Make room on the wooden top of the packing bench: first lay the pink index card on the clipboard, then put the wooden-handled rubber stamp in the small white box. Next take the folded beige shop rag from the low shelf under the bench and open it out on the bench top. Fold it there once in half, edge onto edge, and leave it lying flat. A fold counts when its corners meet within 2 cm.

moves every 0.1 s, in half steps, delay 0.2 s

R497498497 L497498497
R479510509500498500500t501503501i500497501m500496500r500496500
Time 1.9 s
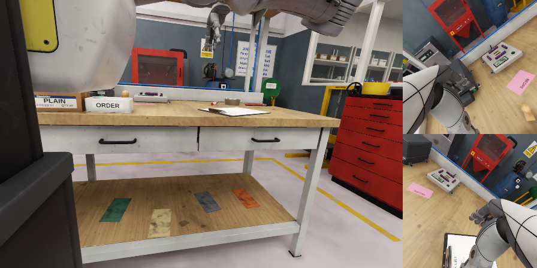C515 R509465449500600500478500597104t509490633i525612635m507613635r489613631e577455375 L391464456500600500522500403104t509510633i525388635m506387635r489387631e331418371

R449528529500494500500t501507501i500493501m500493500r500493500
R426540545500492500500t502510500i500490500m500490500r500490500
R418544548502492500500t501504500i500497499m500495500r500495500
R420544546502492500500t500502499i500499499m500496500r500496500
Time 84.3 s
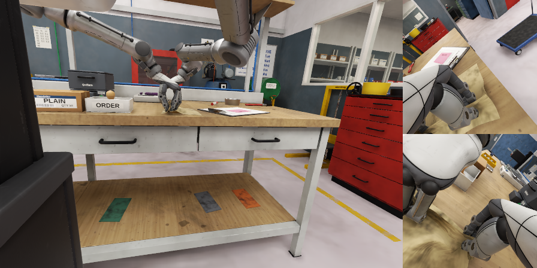C515 R463530473499600500402499478005t517540633i526559635m507565635r489567633e528472405 L470531441501600500403501477006t517462632i525443635m507438635r488433633e375449392

R487504495t497479499i498514498m500513498r500507499 L487504495500500500500i497480496m499485497e494502499
R489504496t498486498i500502500m500504499r500505499 L489502494i497486497m500495500r500499499e492500500
R489504496t499492499i501496501m500497500 L489502494i500501500m500502501e494504499
R489502494t500497500i501495501m500495501 L486502493i502508502m500505501e489502498
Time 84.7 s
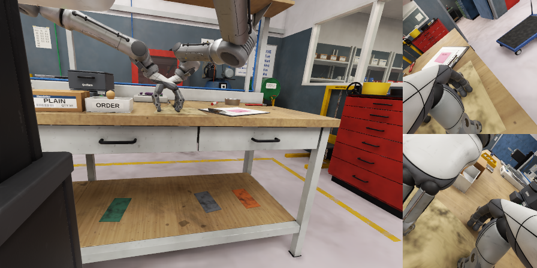C515 R460530472499600500402499478068t512508633i524593634m506593634r489586632e527473405 L467531440501600501403502477062t513485634i524405633m506407634r489412631e373448392

R489502494t500501501 L484502493t500498500i502505502m500499500r500501500
R487502495t501504501 L484502493t500493499i501504501m500499500
R487502495t501506501 L487502495t501489499i500505501m500501500r500502500
R487502495t501507501 L487502495t500492499
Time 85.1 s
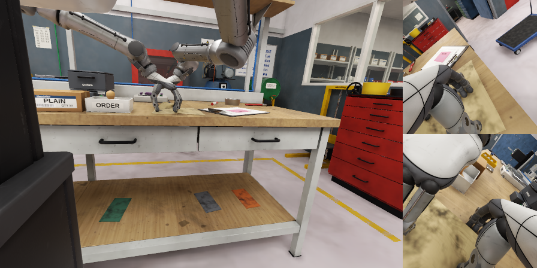C515 R458530471499600500402499478068t511504633i525588635m506588635r489588631e526473405 L465531440501600501403501477057t513483634i525409635m506410635r489413631e371448392

R487502495t501508501 L487502495t500496500m500502500r500502500
R487502495t501509501 L486502493t499500500m500502500r500503500
R487504495t501509500 L486502493t499501501r500503500
R486504493t501508500 L487502495
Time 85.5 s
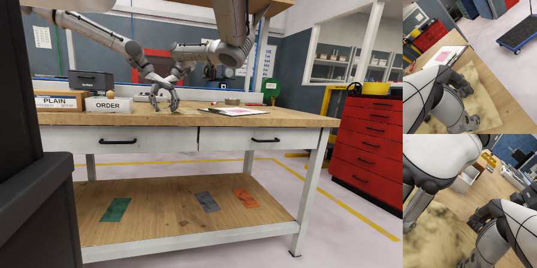C515 R456530471499600500402499478063t512508634i525587635m506588635r489588631e525474405 L463531439502600501403502477046t515475633i525413636m506412635r489415631e368448392

R484504493t501508500 L485502495t499502501r500502500
R484504493 L485502495t499502500m500501500
R486504493t501506500 L486502493r500502500
R487504495 L486502493
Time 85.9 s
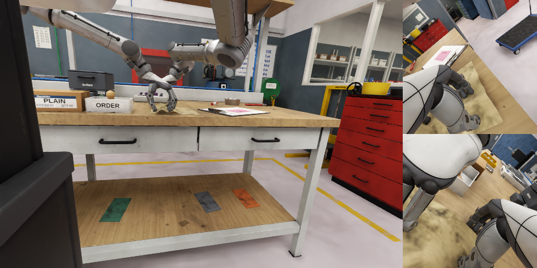C515 R454530470499600500402499478057t513514634i525587635m506588635r489588631e524474406 L461530439502600501403502477045t514475634i525414636m506413635r489418631e366447392

R489504494 L487502495
R490504494t500503500 L491502496
Rt500502500
hold
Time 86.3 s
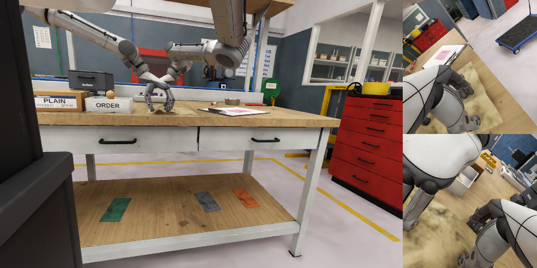C515 R451530470499600500402499478055t513516634i525587635m506588635r489588631e523474406 L458530438502600501403502477046t514476633i525414636m506414635r489419631e363447391

Rt500501500
R500500498 L497498497
R506480499t500501500 L502478498
R512458499t500499500e511476506 L510454500
R525446501t500498500 L525444501t499507501i500501500m500502501r500495500
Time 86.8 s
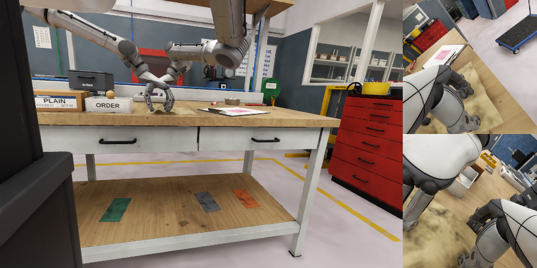C515 R451530470499600500403499478055t513517634i525587635m506588635r489588631e523474406 L458530438501600500403501477046t514476634i525414636m506414635r489419631e363447391

R533448503t500498500 L535448503t498510501i500498500m500499501r500493500
R538452506t500498500 L540454504t499508500m500498500r500494500
R536458507 L536456507e532478505
R521472504 L521472504e526484505
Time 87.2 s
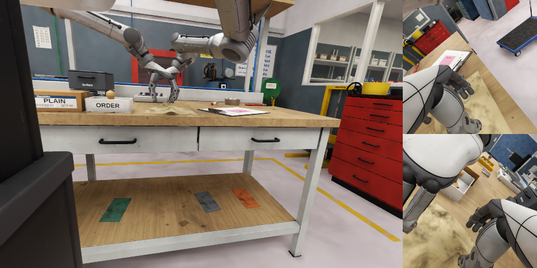C515 R457520471498600500402498478056t513515634i525587635m506588635r489588631e528469406 L464519440501600500403501477054t513484635i525414636m506414636r489414631e366441393

L506488499
hold
hold
hold
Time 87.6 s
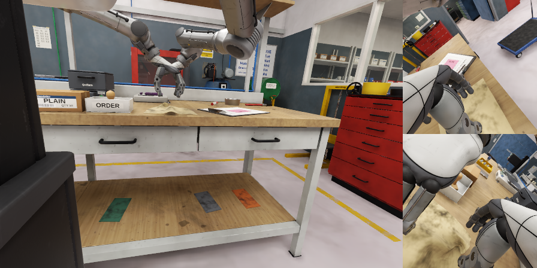C515 R462515472498600500403498478057t513514634i525587635m506588635r489588631e531466406 L468515441501600500403501477057t513486634i525413636m506412635r489412631e371437394

hold
L501500496
R501500496
hold
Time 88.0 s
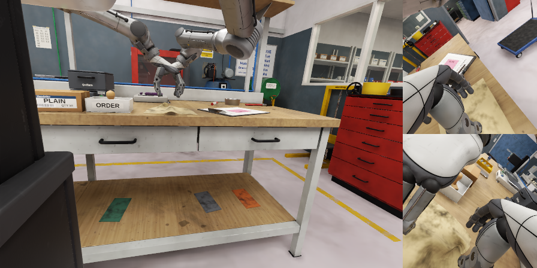C515 R461515472498600500403498478057t513514634i525587635m506588635r489588631e531466406 L468515441501600500403501477057t513486634i525413636m506412635r489412631e371437394

hold
L499498496
hold
R490514500t499497500i500503500m500503500r500503500 L497502497
R472546504t499496500i500504500 L494508493
R468560503r500503500 L492512491
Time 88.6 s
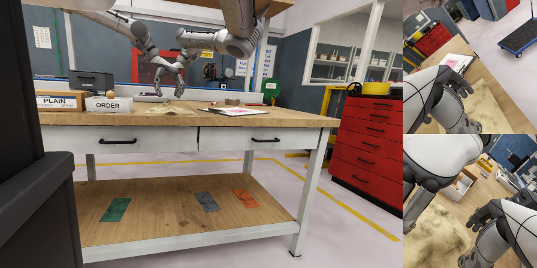C515 R462515472498600500402498478057t513514634i525587635m506588635r489588631e531466406 L469515440501600500403501477057t513486634i525413636m506412635r489412631e371438394

R480548500 L490514492
R493536497 L492512491
R501532496 L494512489
R501524496 L494510491
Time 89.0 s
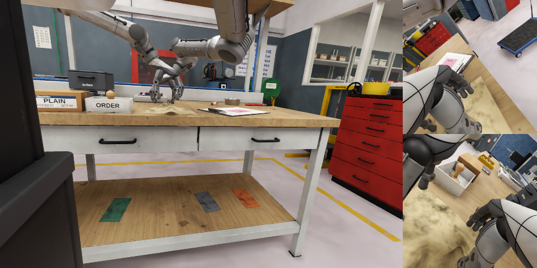C515 R457526473498600499403498478064t512511634i525591635m506591635r489592631e525471407 L467518440501600500403501477057t513486634i525413636m506412635r489412631e370439393

hold
Rm500501500
hold
Rt500501500
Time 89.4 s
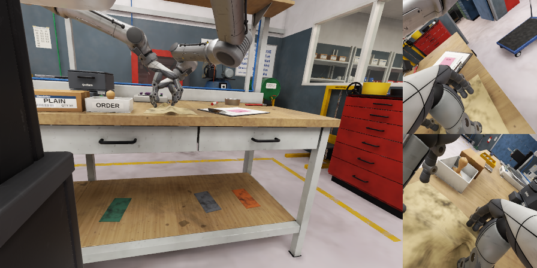C515 R457530473499600500402499478064t512510634i525591635m506590635r489592631e524473406 L466520438501600500403501477057t513486634i525413636m506412635r489412631e369441393

Rm501501500
hold
L498498498
hold
Rm500501501 L498498498
hold
Rt500501501
Rt500500501i500501500m500503501r500502500
Rt499496500i500505500m499508500r500505500
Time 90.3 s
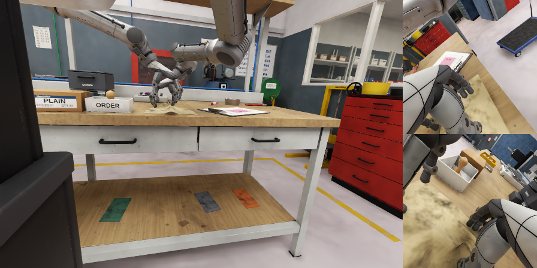C515 R457530473499600500402499478065t512510634i525591635m507591635r489592631e524473406 L466520439501600500403501477057t513486634i525413636m506412635r489412631e369441393

R498506498t499491500i500508500m499512500r500508500
Rt498486499i500510500m499515499r500510500
Rt497483498i500510500m500516499r500510500
Rt497483497i500510500m500517499r500510500
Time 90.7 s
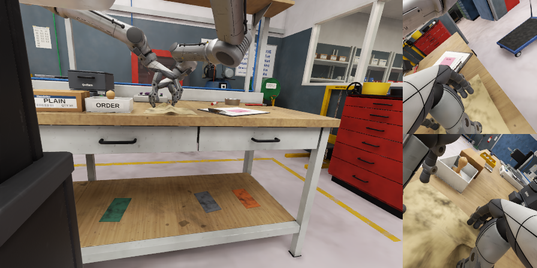C515 R456530473499600500402499478078t511505634i525598635m506600635r489599631e523473406 L466520439501600500403501477057t513486634i525413636m506412635r489412631e369441393

Rt498485496m500515499r500508500
Ri500507499m500510499r500506500
Rt500497498m500504499
Rt501505502i499503499m500494501
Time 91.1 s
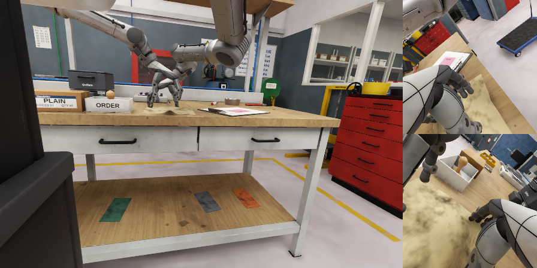C515 R457531473498600500403498478104t508484631i525611635m506621634r489611631e523473406 L466520439501600500403501477057t513486634i525413636m506412635r489412631e369441393

Rt501507503m500491501
Rm500491502
Rt501506502i500499500m501493501
Ri501498501m501494502
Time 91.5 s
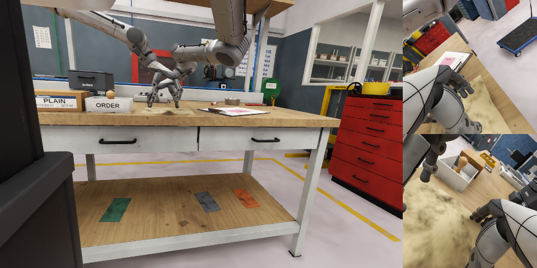C515 R457531473498600500403498478104t508486631i524615634m506617634r489613631e523473406 L466520439501600500403501477057t513486634i525413636m506412635r489412631e369441393

Rt501504501
Rt500504501m500495501
hold
Rt500504501
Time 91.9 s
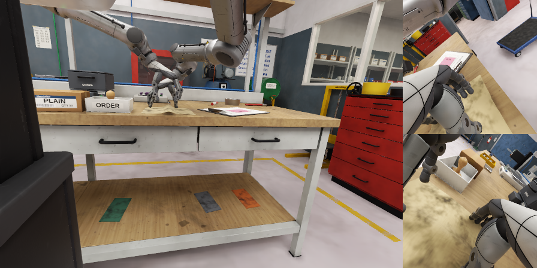C515 R457531473498600500403498478104t509490633i525613635m507613635r489613631e523473406 L466520439501600500403501477057t513486634i525413636m506412635r489412631e369441393

hold
Rt501504501
hold
Rt501504501
Rm499498501
hold
hold
hold
Rt500501500m500499500
hold
hold
Rt500502500
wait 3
Rm499500501
hold
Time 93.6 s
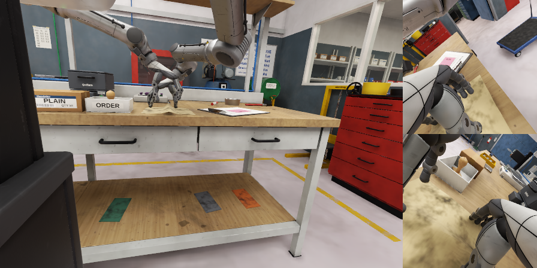C515 R457531473498600500403498478103t509493633i525613635m506613636r489613631e523473406 L466520439501600500403501477057t513486634i525413636m506412635r489412631e369441393

hold
hold
hold
Rm500499500
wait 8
Rm501500500
hold
hold
hold
Rm500500501
hold
hold
R498504498
hold
hold
R498504498m499499500
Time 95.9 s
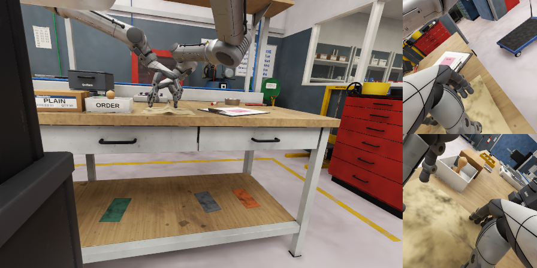C515 R457531473498600500402498478103t509493633i525613635m507613636r489613631e523473406 L466520439501600500403501477057t513486634i525413636m506412635r489412631e369441393

hold
R498504498
R498502498
R498502498
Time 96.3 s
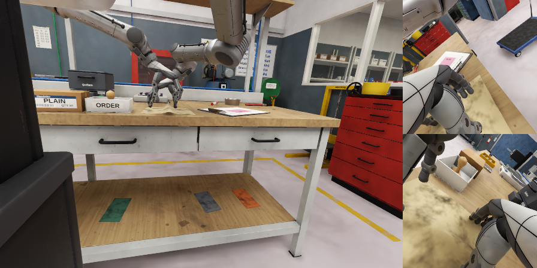C515 R456531474498600500403498478103t509493633i525613635m507613635r489613631e523473407 L466520439501600500403501477057t513486634i525413636m506412635r489412631e369441393

R498504498
R498502498
R498502498
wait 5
R500498498
R508478498 L502496498
R518456500 L504492499
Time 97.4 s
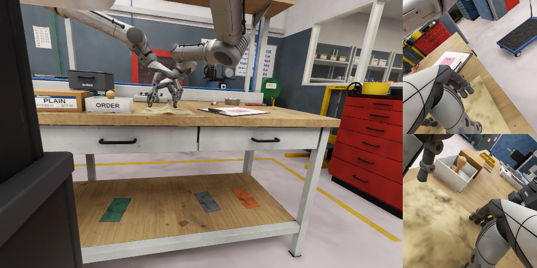C515 R456531474498600500403498478103t509493633i525613635m506613635r489613631e522472407 L466520439501600500403501477057t513486634i525413636m506412635r489412631e369441393

R535448503t500497500 L506490499
R550456504t499496500m500501500 L507490496
R557464506 L507490496
R554468505 L506490499
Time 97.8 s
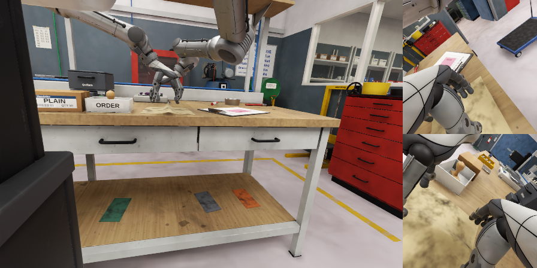C515 R460524475498600500403499478103t509493633i525613635m506612636r489613631e526470407 L467519439501600500403501477057t513486634i525413636m506412635r489412631e370440393

R531478502
R510490500
hold
R497498497
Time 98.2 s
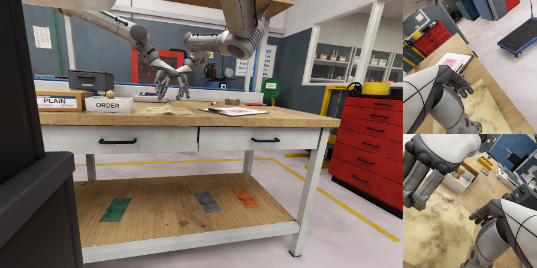C515 R471518476498600500402498478104t509490633i525613635m506613636r489613631e532466406 L469518439501600500403501477057t513486634i525413636m506412635r489412631e371439393

hold
hold
hold
hold
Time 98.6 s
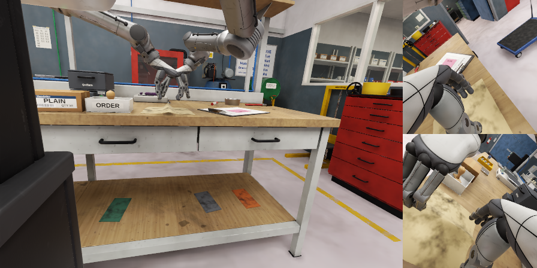C515 R471518476498600500403498478104t509490633i525613635m506613636r489613631e532466406 L469518439501600500403501477057t513486634i525413636m506412635r489412631e371439393

hold
R486516493t500503501i500496501m500496500r500496500 L499496494
R475532489t501507501i500493501m500493500r500493500e482512504
R475536489t501509501i500491500m500490500r500491500
R484528493t502510500i500491500m500490500r500490500 L498498498
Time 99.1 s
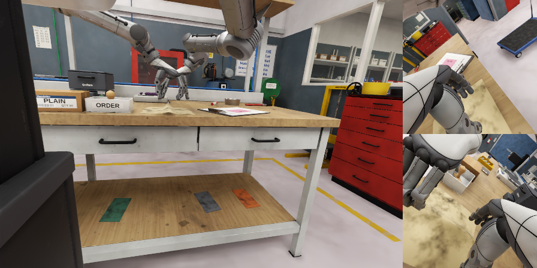C515 R469521475498600500403498478102t509492634i525610636m506610636r489611631e531467406 L469517439501600500403501477057t513486634i525413636m506412635r489412631e371439393

R490522494t501509500i500491500m500490500r500490500
R495514495t501507500i500496500m501495500r500495500
R497510497t500502500i500497500m501496500r500496500
R497510497t500499500i500501500m500499500
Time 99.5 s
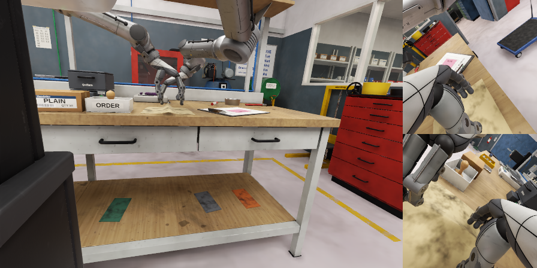C515 R466527475498600500402498478077t511504634i525597636m506597636r489598631e529470406 L469518439501600500403501477057t513486634i525413636m506412635r489412631e370439393

R497510497t500509500i499495500m500497500
R499510496t500499500i500500499m500499500
R499510496t500498500i500501500
R500510498t500497499i500501500
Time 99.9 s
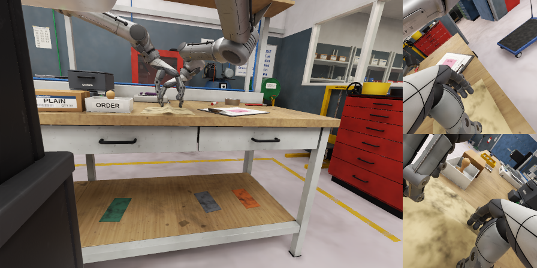C515 R466529475498600500403498478069t512510635i525594636m507595636r489595631e528471406 L469518439501600500403501477057t513486634i525413636m506412635r489412631e371439393

R500508498i500499500
hold
hold
hold
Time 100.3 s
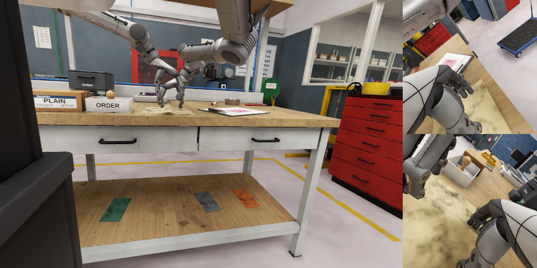C515 R466530475499600500402499478072t511507633i525595635m507595635r489595631e528471406 L469517439501600500403501477057t513486634i525413636m506412635r489412631e371440393

Rt500503500i500498500m500498500r500498500
Rt501506501i500495500m500495500r500495500
Ri500495500r500495500
Rt501506500i500495500m500495500r500495500
Rt501505500i500495500m500495500r500495500
Ri500495500m500495500r500495500
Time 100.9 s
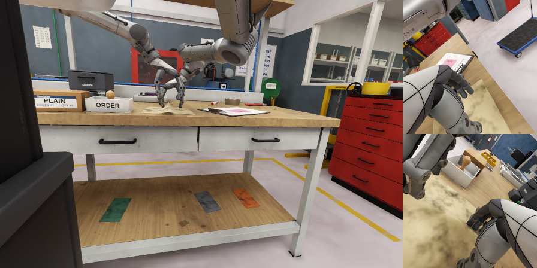C515 R466530475499600500402499478066t512508634i525590635m507591635r489591631e528471406 L469518439501600500403501477057t513486634i525413636m506412635r489412631e371440393

Rt501505500i500495500m500495500r500495500
Rt501506500i500495500m500495500r500495500
Ri500495500m500495500r500495500
Rt501506500i500495500m500495500r500495500
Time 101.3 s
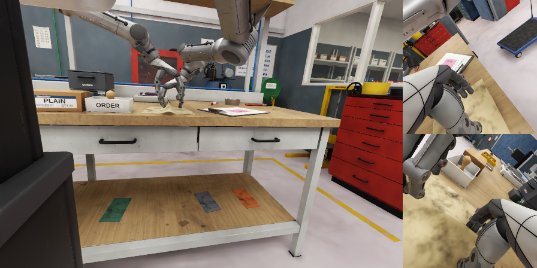C515 R466530475499600500402499478058t512510634i525585635m507585635r489585631e528471406 L469518439501600500403501477057t513486634i525413636m506412635r489412631e371440393

Rt501506500i500495500m500495500r500495500
Ri500495500m500495500r500495500
Rt501506500i500495500m500496500r500495500
Ri500495500m500496500r500495500
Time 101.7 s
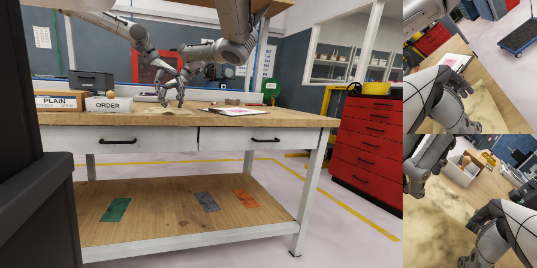C515 R466530475499600500402499478049t513513634i525579635m507579635r489578631e528471406 L469517439501600500403501477057t513486634i525413636m506412635r489412631e371440393

Rt501506500i500495500m500496500r500495500
Rt501506500i500495500m500496500r500495500
Rt501506501i500495500m500496500r500495500
Rt501506501i500495500m500496500r500495500
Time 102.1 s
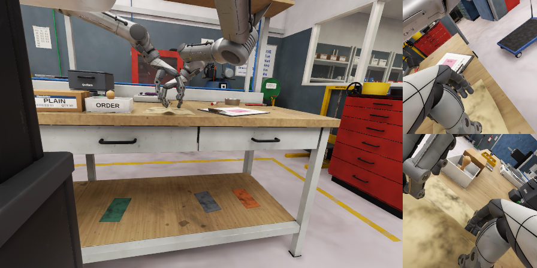C515 R466530475499600500402499478040t513517634i525573635m507573635r489572631e528471406 L469517439501600500403501477057t513486634i525413636m506412635r489412631e371440393

Rt501506500i500495500m500496500r500495500
Rt501508500i500495500m500496500r500495500
Rt501508500i500494500m500496500r500495500
Rt501507500i500494500m500495500r500495500
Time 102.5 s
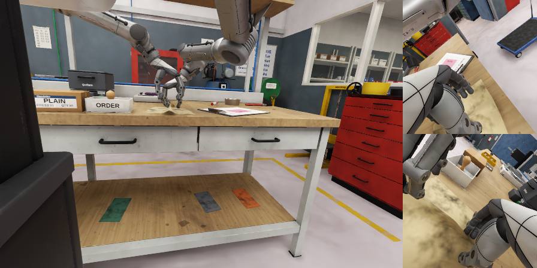C515 R466530475499600500402499478031t514520634i525567636m507568635r489565631e528471406 L469517439501600500403501477057t513486634i525413636m506412635r489412631e371440393

Rt501508500i500494500m500495500r500495500
Rt501503499i500493499m500495500r500495500
Ri500492499m500494500r500495500
Ri500493499m500494500r500495500
